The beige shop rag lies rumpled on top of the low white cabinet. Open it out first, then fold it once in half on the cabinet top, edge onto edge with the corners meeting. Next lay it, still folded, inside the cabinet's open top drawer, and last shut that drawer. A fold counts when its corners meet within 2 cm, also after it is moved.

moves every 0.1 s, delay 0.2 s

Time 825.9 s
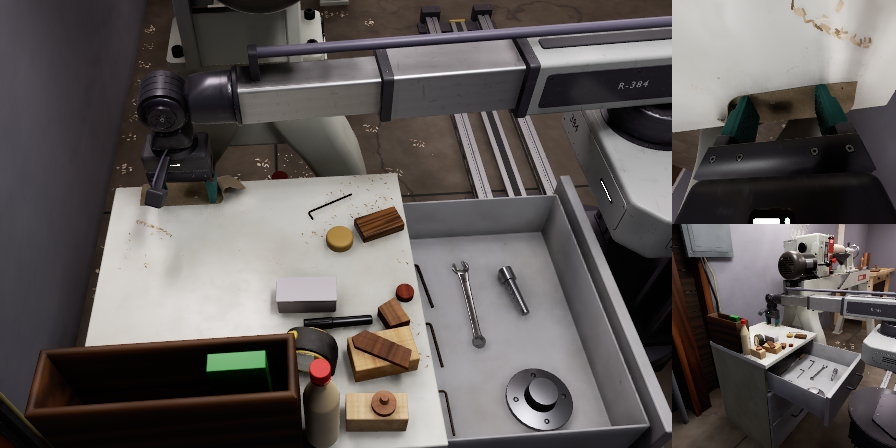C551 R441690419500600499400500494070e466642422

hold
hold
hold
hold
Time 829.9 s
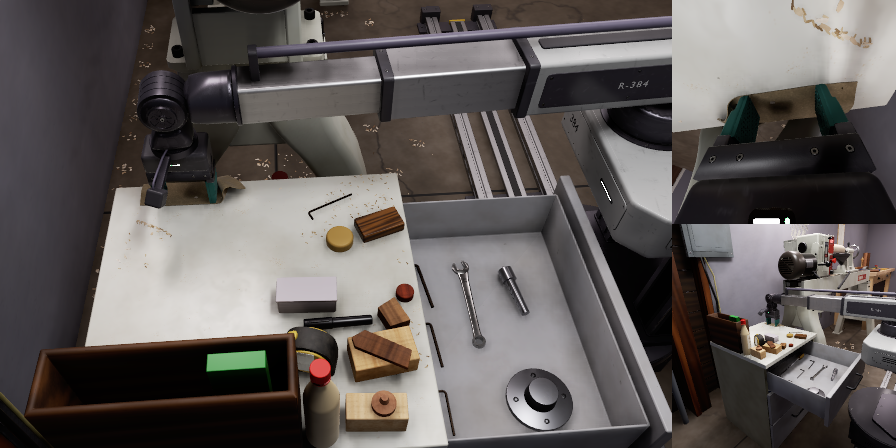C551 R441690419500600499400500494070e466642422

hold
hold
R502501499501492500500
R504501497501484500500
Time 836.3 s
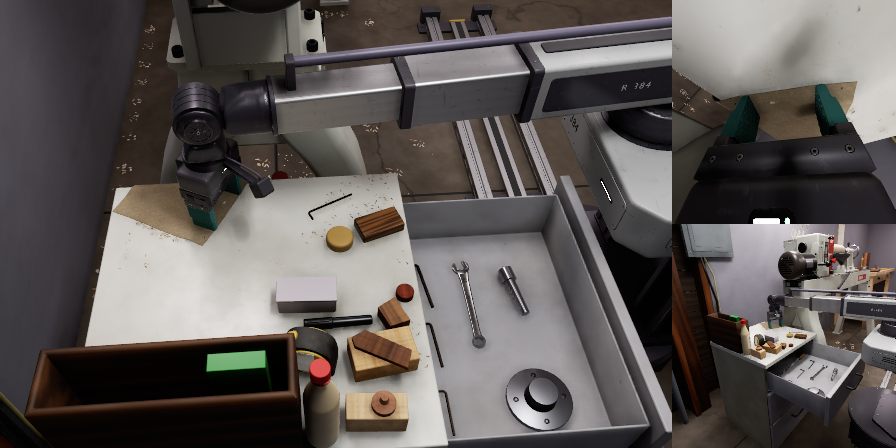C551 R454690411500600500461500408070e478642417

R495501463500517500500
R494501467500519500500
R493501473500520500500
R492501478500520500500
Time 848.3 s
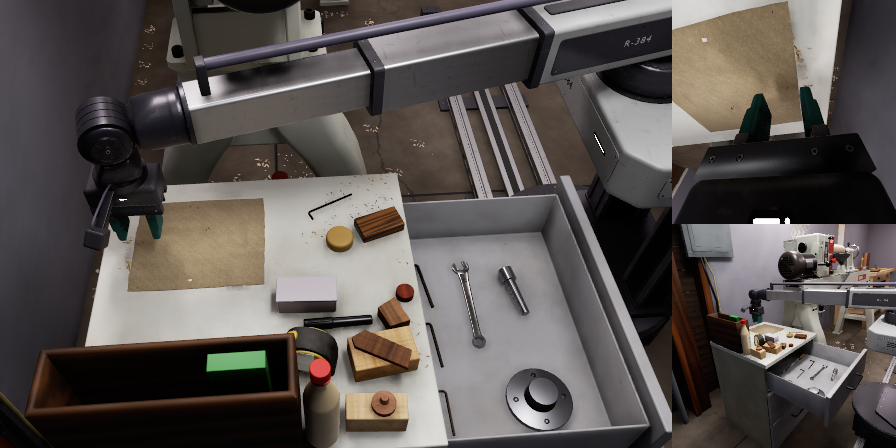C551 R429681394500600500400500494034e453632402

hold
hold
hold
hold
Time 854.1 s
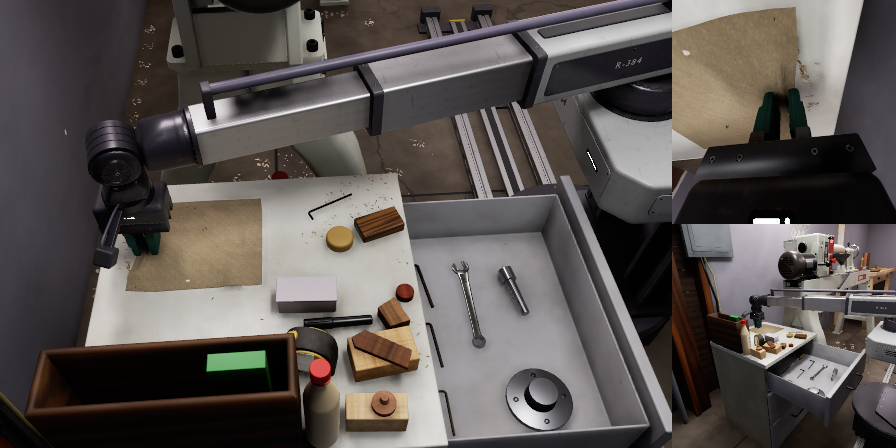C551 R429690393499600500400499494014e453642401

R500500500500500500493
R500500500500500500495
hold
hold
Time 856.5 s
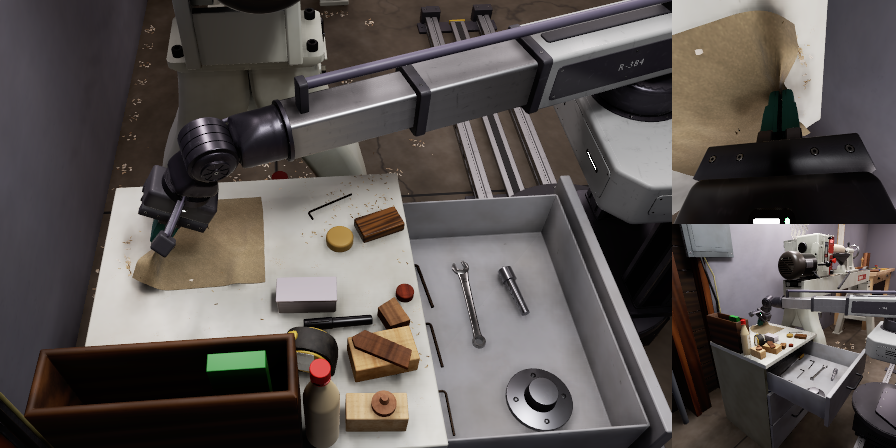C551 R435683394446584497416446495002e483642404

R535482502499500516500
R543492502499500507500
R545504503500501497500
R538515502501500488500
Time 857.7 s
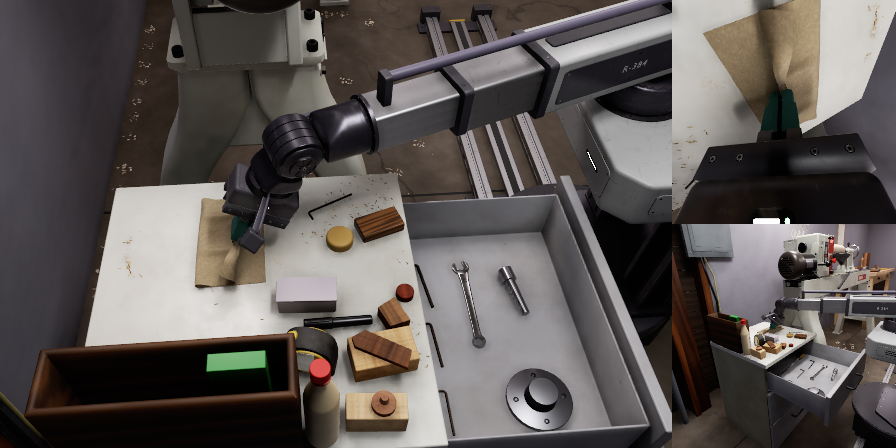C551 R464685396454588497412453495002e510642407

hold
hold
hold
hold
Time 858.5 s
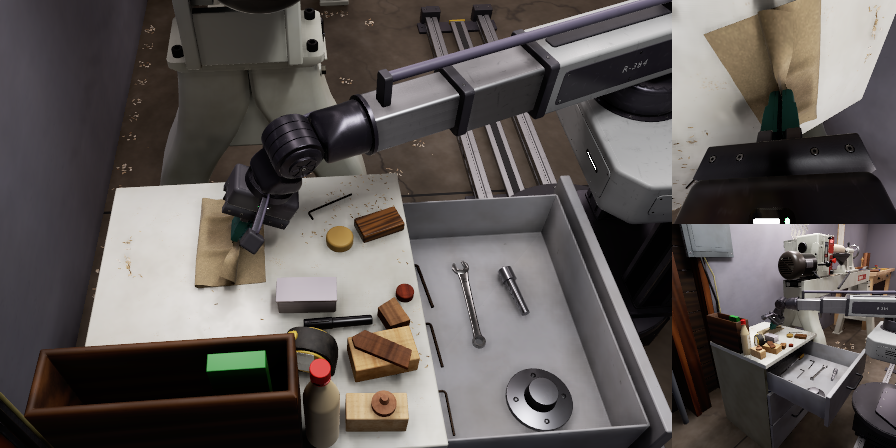C551 R464685395454589497412454495002e509642407

hold
hold
hold
hold
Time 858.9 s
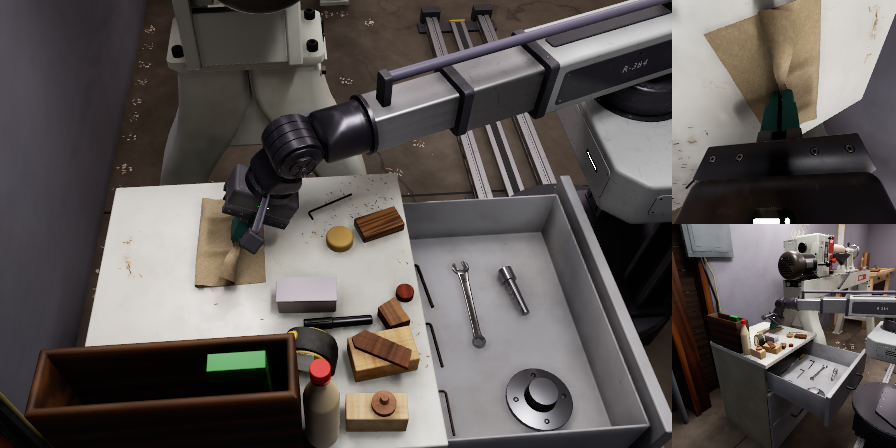C551 R464685395454589497412454495002e509642407

hold
hold
hold
hold
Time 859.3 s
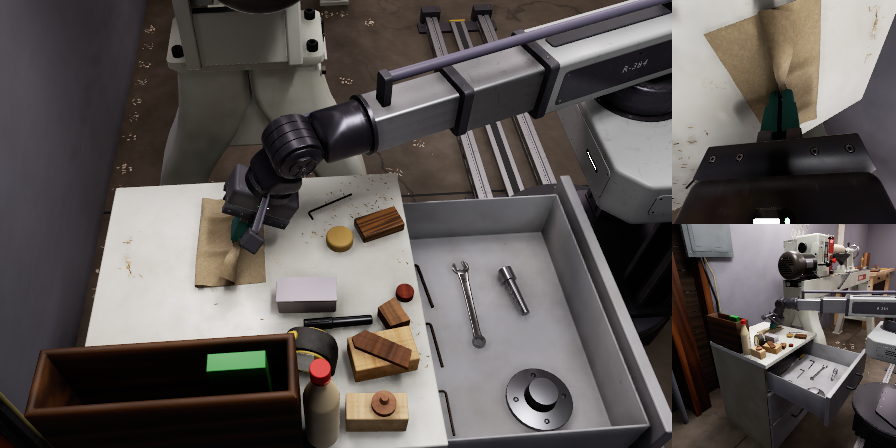C551 R464685395454589497412454495002e509642407

hold
hold
hold
hold
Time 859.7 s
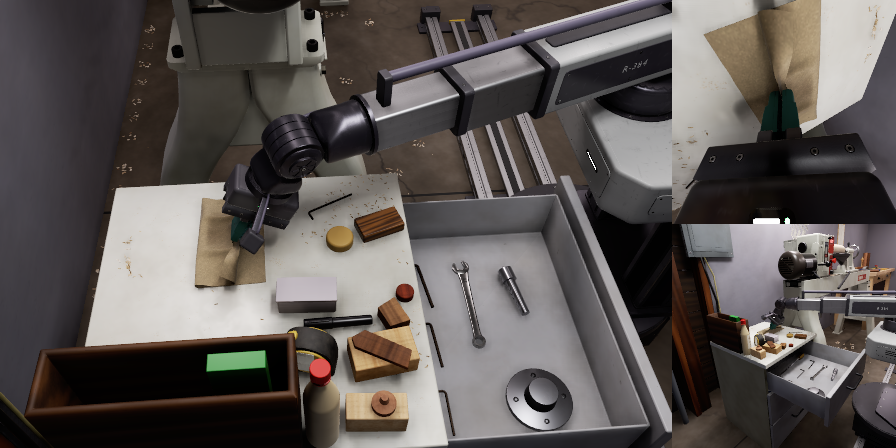C551 R464685395454589497412454495002e509642407

hold
R503500501500499500500
R506500501500497500518
R506500500
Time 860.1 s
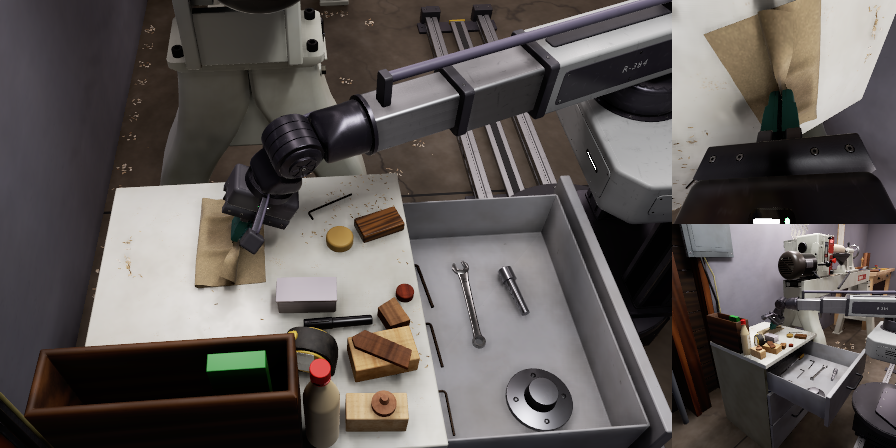C551 R464685395454589497412454495002e509642407

hold
hold
hold
hold
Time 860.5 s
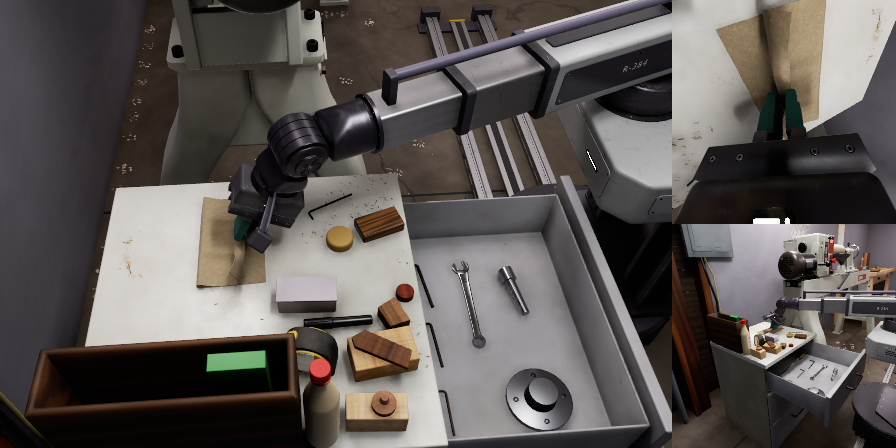C551 R466685395454589496412454493013e511642408

hold
hold
hold
hold
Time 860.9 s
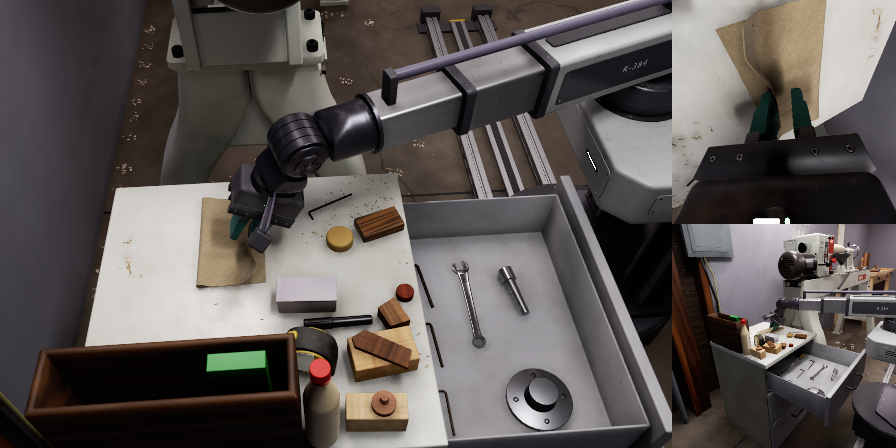C551 R466685395454589496412454493020e511642408

hold
R500498500
R500492500e500492500
R500487500e500487500
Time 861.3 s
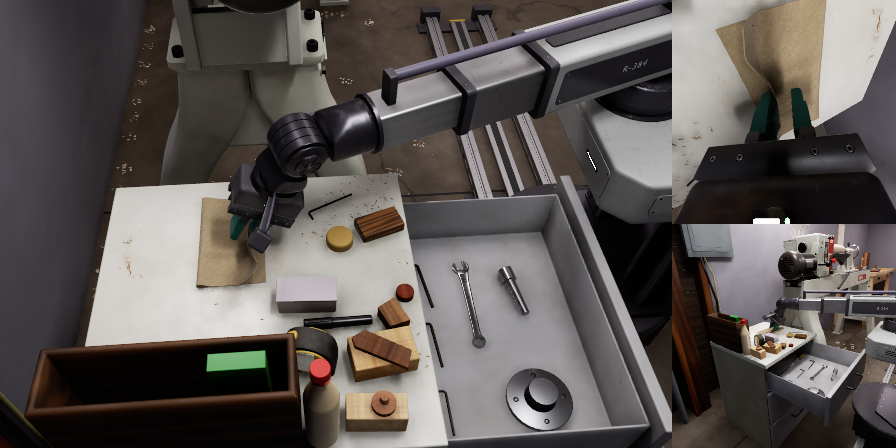C551 R466685396454589496412454493020e511642408

R500488500e500488500
hold
hold
hold
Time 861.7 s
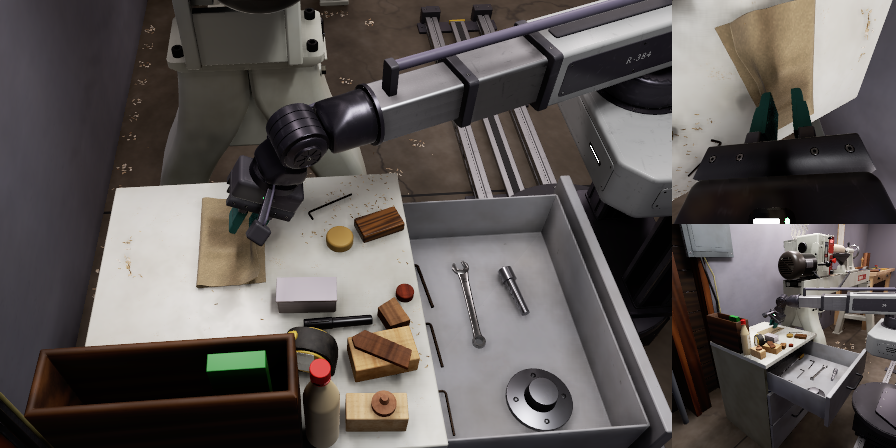C551 R466681396454589496412454493020e511638408

hold
hold
hold
hold
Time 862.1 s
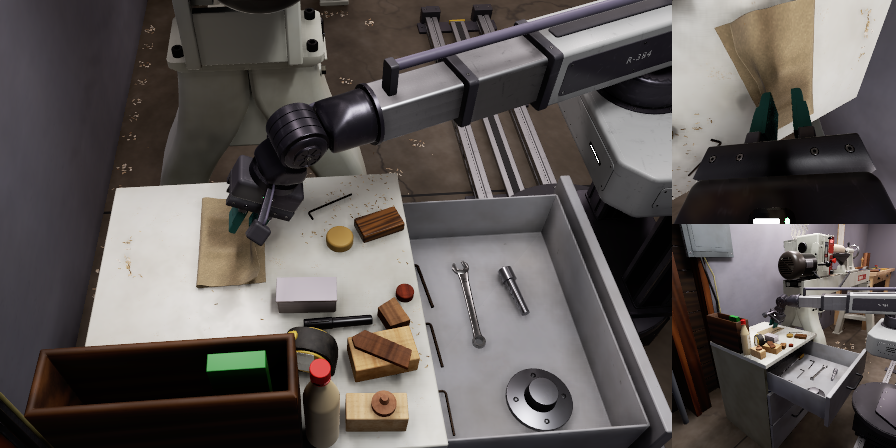C551 R466681395454589496412454493020e511638408

hold
R486505500500501493480
R473510499501501486500
R467512498501501482500
R472509498501501482500
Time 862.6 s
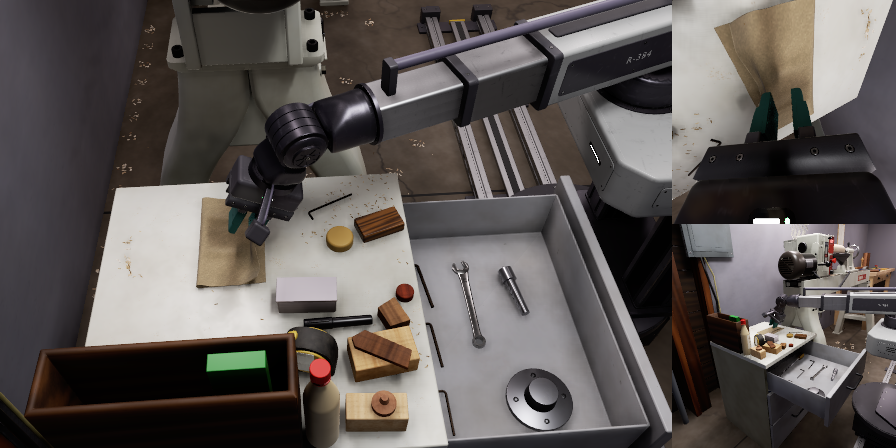C551 R465681396456590496410456493020e509638408

R480507499501501482500
R488506499502501482500
R495504500502500482500
R498502501502500483500
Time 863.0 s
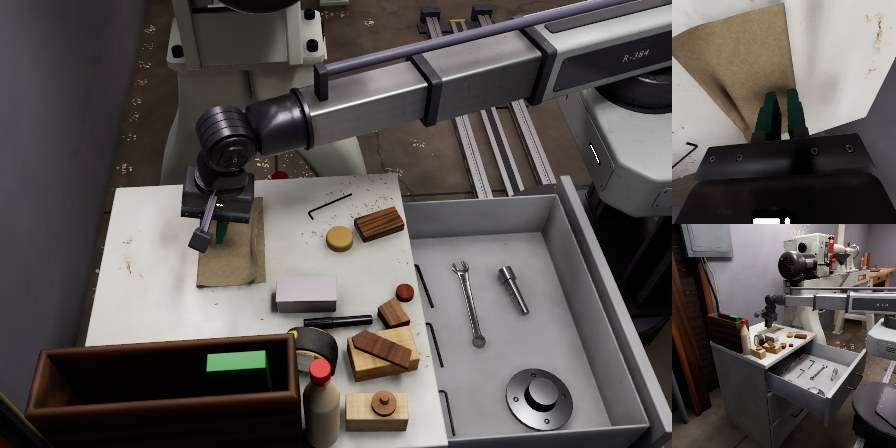C551 R453685395479598498402479494007e487638405

R499501500501500489500
R500500500500500495500
hold
hold
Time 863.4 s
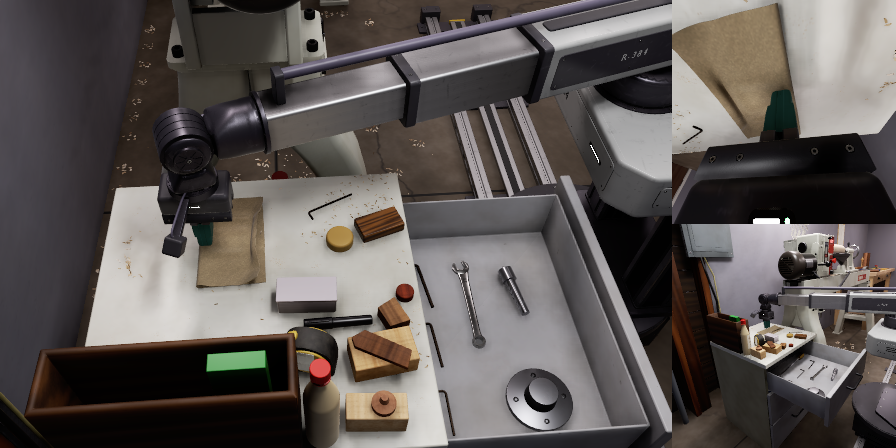C551 R452687395501600500400501494000e475638404

hold
R500501500
R500505500e500505499
R500509500e500509499
R500508500e500508499
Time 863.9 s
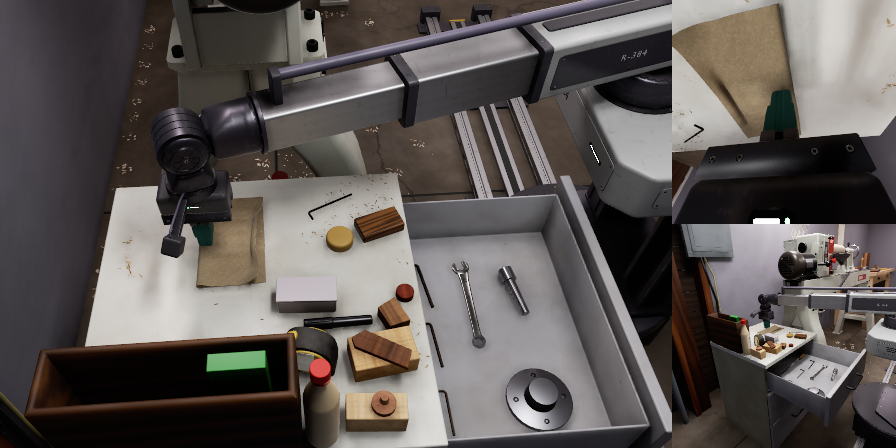C551 R452687395502600500400502494000e475638404

hold
hold
hold
hold
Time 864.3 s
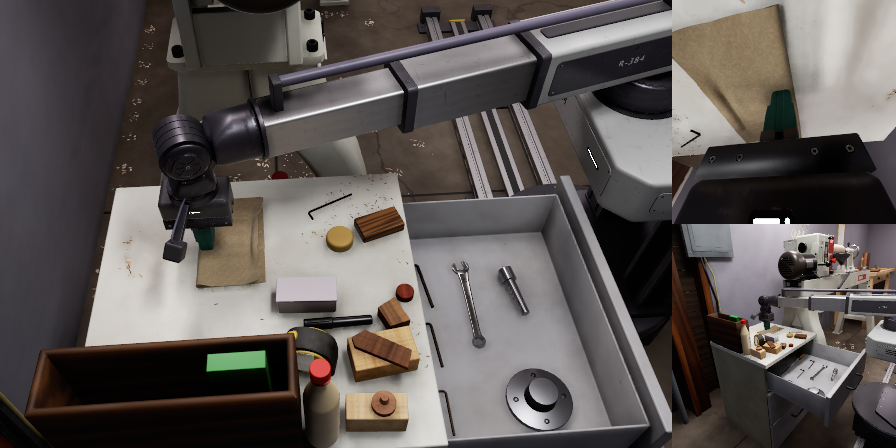C551 R452689395502600500400502494000e475641404

hold
hold
R500502500
R500503500
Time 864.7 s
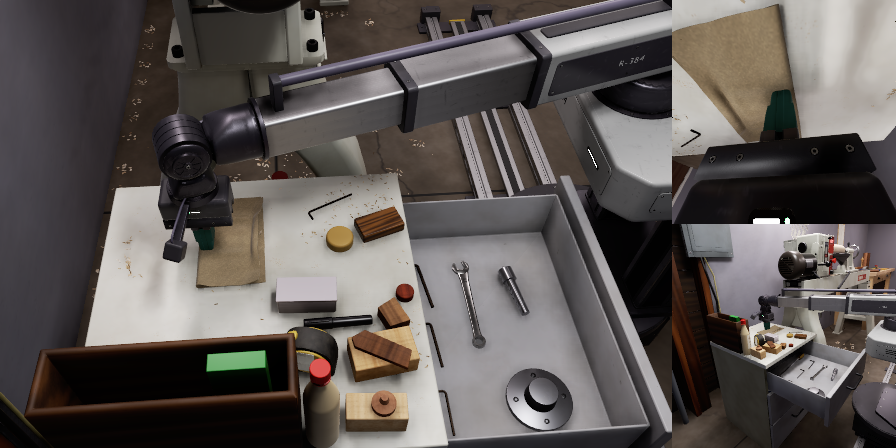C551 R452689395502600500400502494000e475640404

R499503500
hold
R500500500
hold
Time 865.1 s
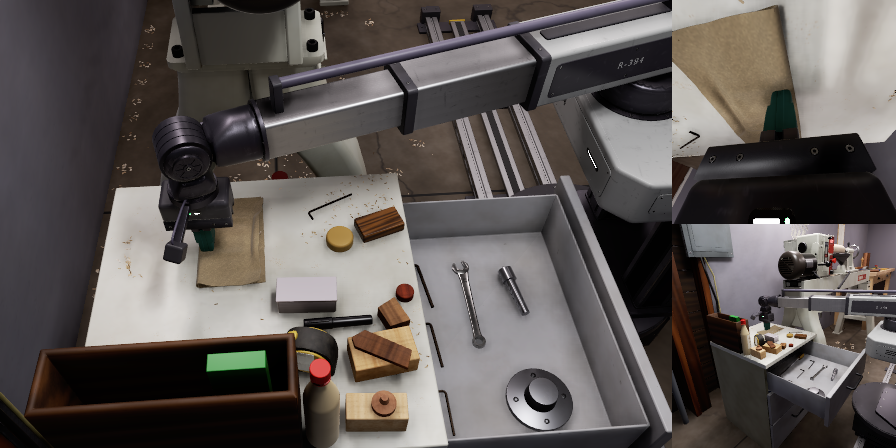C551 R452690395502600500400502494000e475641404

hold
hold
hold
hold
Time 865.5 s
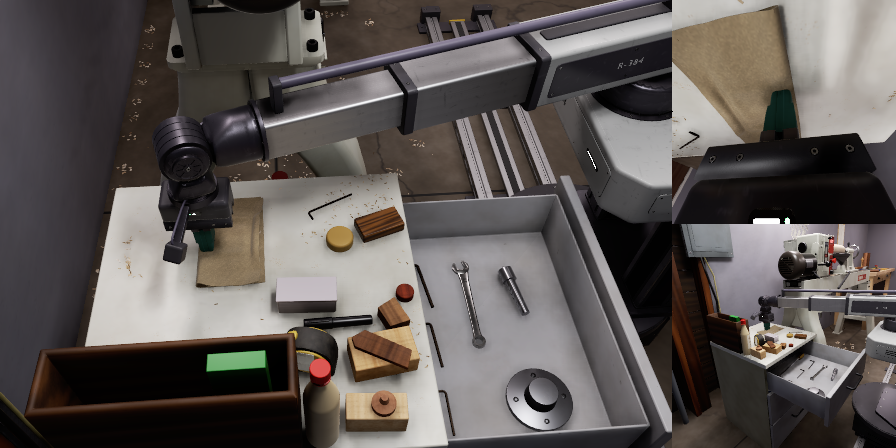C551 R452690395502600500400502494000e475641404

hold
hold
R500501500
hold
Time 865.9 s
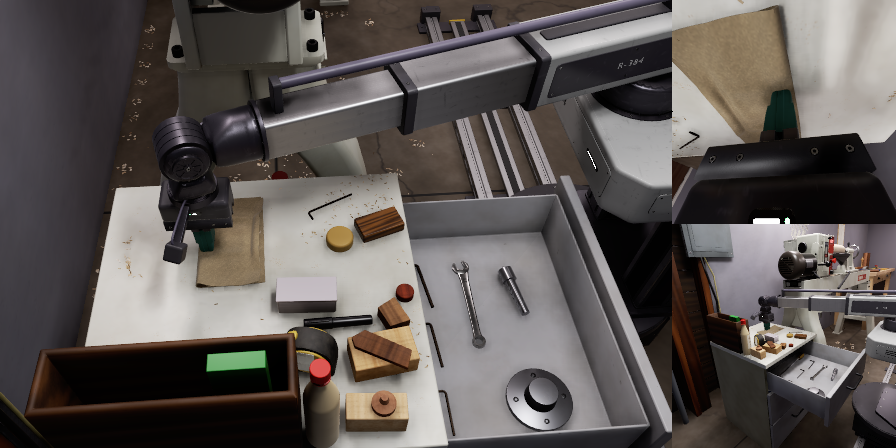C551 R452690395502600500400502494000e475641404

hold
hold
hold
hold
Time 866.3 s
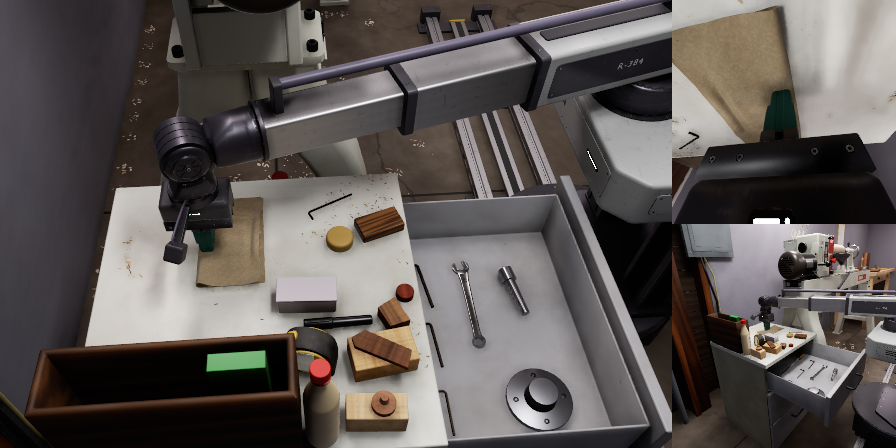C551 R452690395501600500400501494000e475642404

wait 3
R500501500
hold
hold
R500501500500500500512
R503501500
R506501500500500500524
R508501500
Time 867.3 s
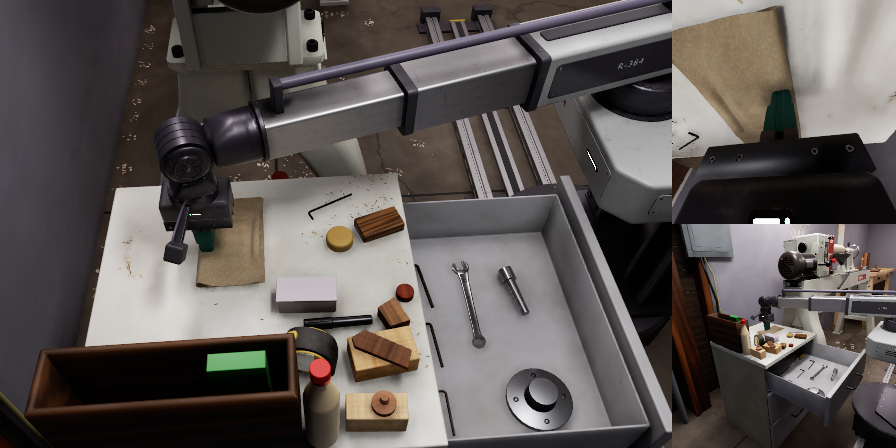C551 R452690395501600500400501494000e475642404

R507501500500500499531
R506501500
R506501500500500500525
R507501500
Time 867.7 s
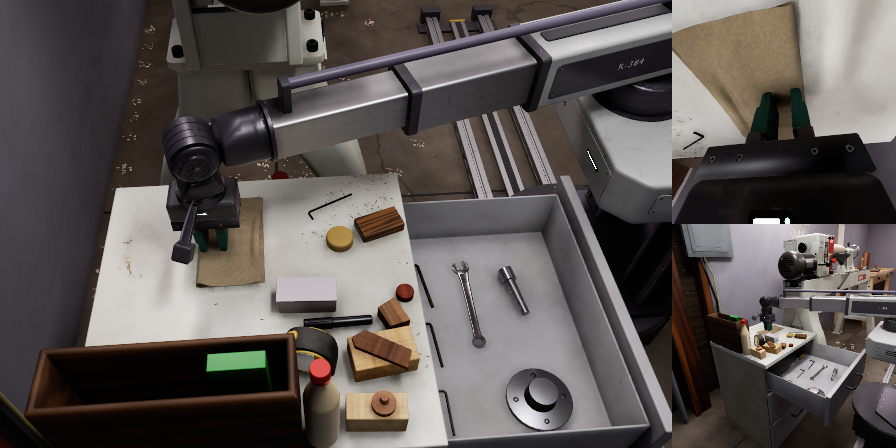C551 R455690395501600500400501494023e477642404

R507501500500500499518
R507501501
R507501501500500499516
R508501501
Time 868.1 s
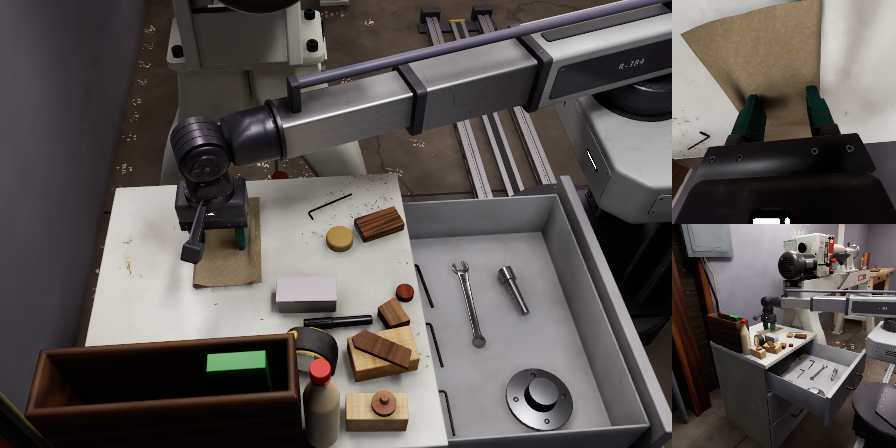C551 R458690395501600500400501494056e480642404

R507501500
R505501500
hold
hold
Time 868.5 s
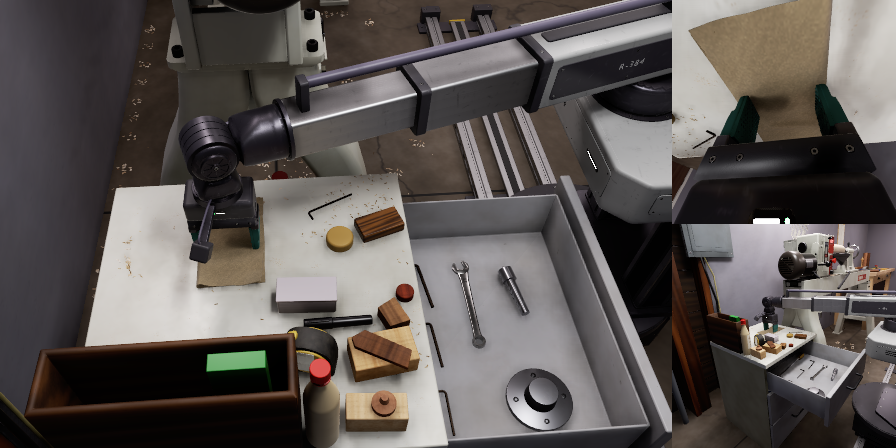C551 R460690396501600500400501494070e483642404

R500501500
hold
hold
hold
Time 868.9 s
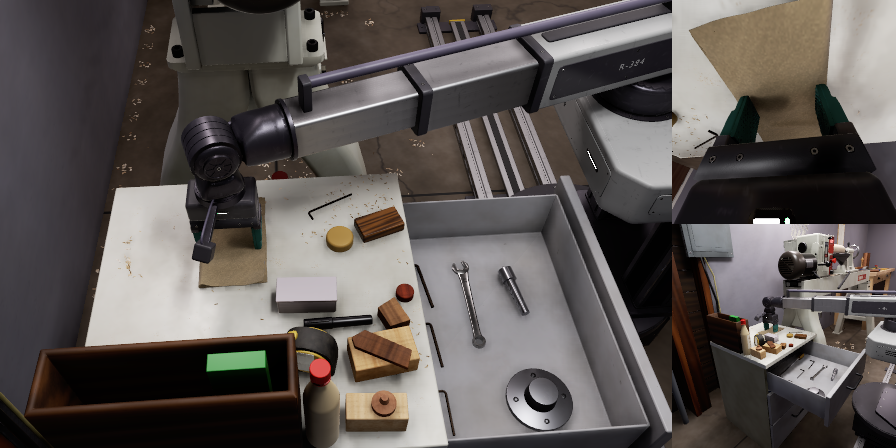C551 R461690396501600500400501494070e484642404

hold
R500498500
R500491500e499490500
R500482500e499482500
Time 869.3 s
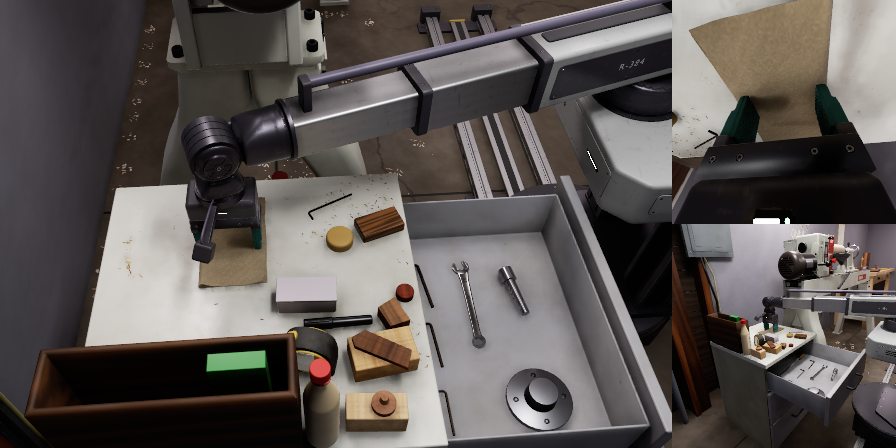C551 R461690396501600500400501494070e484642404

R500476500e499477500
R500478500e499478500
R500485500e500485500
hold
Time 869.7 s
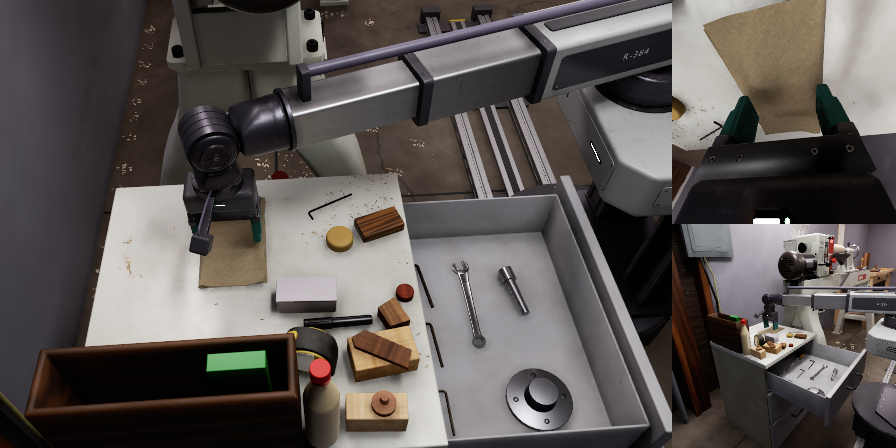C551 R461685395501600500400501494072e484636404

hold
hold
R500500501500499501472
R500500501500498502500
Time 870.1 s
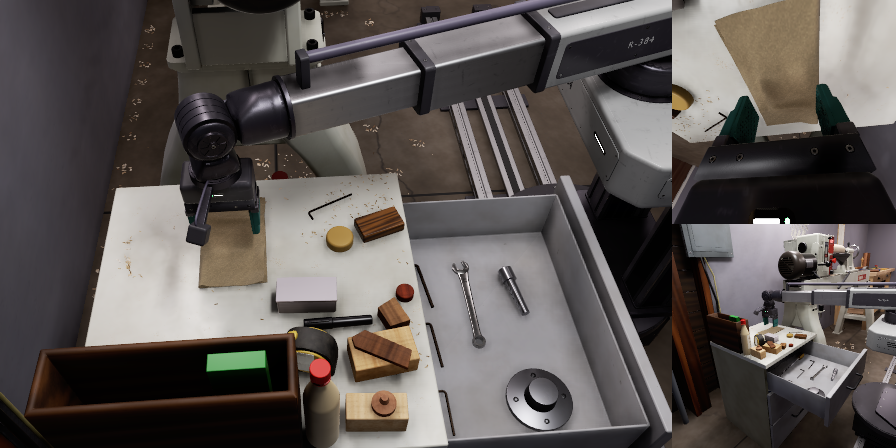C551 R461681395502600500400502494072e483632404

hold
hold
hold
hold
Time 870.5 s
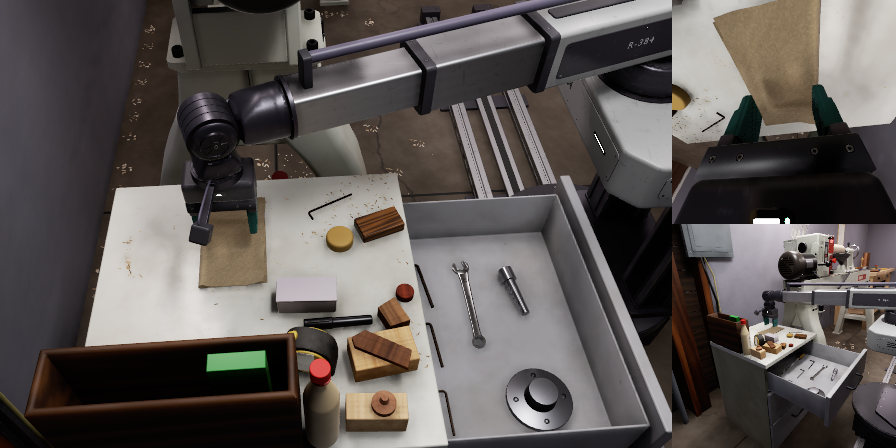C551 R461681396500600500400500492059e484632405

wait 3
R501502500
R501509500e500509500
R500517500e500517500
R499522500e499522500
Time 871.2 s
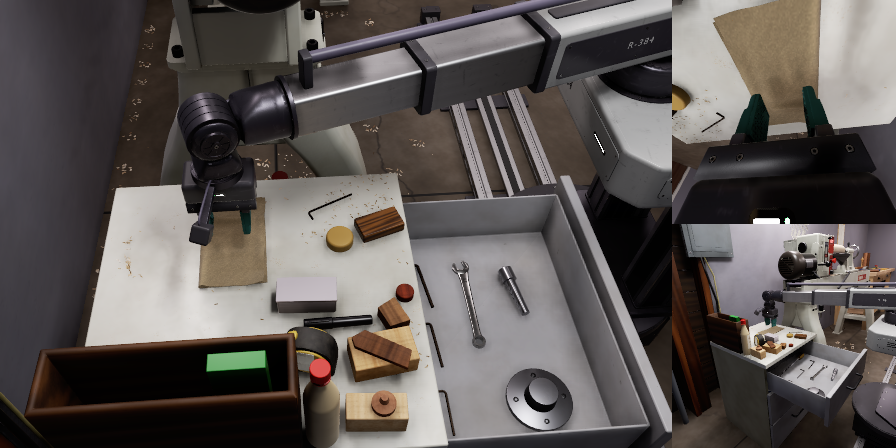C551 R461681396500600500400500492044e484632405

R500520500e499520500
R500513500e500513500
hold
hold
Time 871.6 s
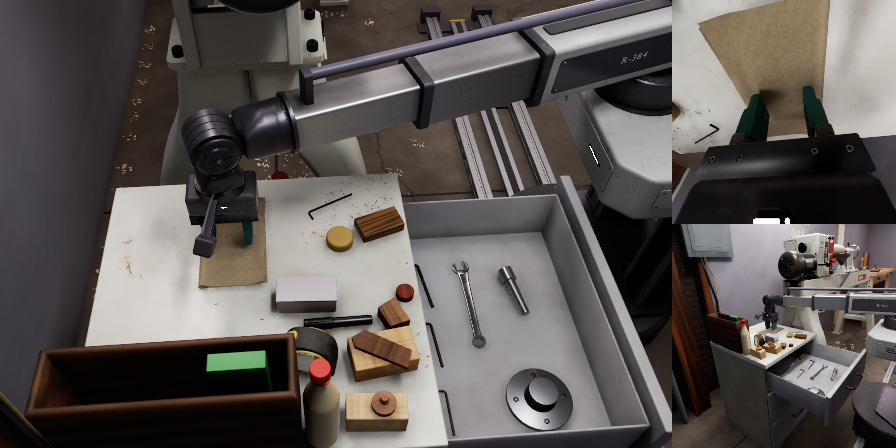C551 R461688396500600500400500492044e484640405

hold
hold
hold
hold
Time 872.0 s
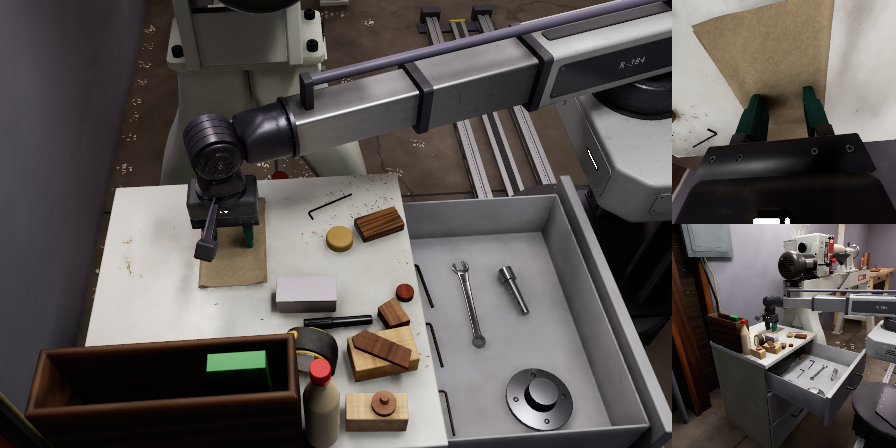C551 R461690396500600500400500492044e484641405

hold
R500501500
R500502500
R500503500
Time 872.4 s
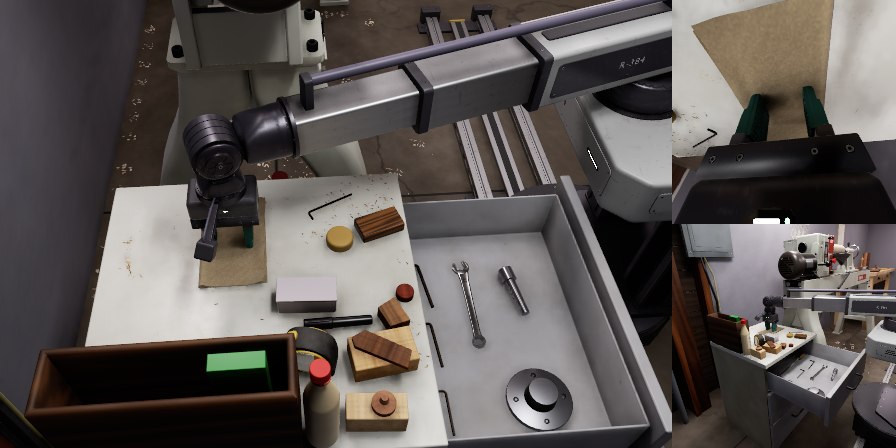C551 R461690396500600500400500492044e484641405

hold
hold
hold
hold
